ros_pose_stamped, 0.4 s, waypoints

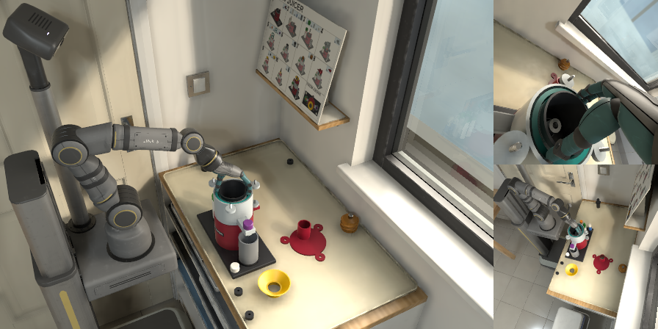R 375 -89 222, 3 -1 -100, 87 -50 3, 81, tips 13 -10 103, 18 85 105, 3 84 105. Base. Camera -61 -1083 1177, 34 71 -62, 90 -44 0
pose: {position: {x: 0.3747, y: -0.0891, z: 0.2220}, orientation: {x: 0.865, y: 0.501, z: 0.010, w: 0.014}}
gripper: {position: 0.0806}
thumb: {thumb_x: 0.0127, thumb_y: -0.0098, thumb_z: 0.1033}
index: {index_x: 0.0177, index_y: 0.0848, index_z: 0.1048}
middle: {middle_x: 0.0032, middle_y: 0.0835, middle_z: 0.1053}
base: {forward: 0.0000, left: 0.0000, turn_left: 0.000}

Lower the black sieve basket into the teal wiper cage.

pose: {position: {x: 0.3752, y: -0.0882, z: 0.2219}, orientation: {x: 0.866, y: 0.501, z: 0.010, w: 0.014}}
thumb: {thumb_x: 0.0126, thumb_y: -0.0117, thumb_z: 0.1021}
index: {index_x: 0.0179, index_y: 0.0886, index_z: 0.1047}
middle: {middle_x: 0.0032, middle_y: 0.0873, middle_z: 0.1052}
base: {forward: 0.0000, left: 0.0002, turn_left: 0.000}
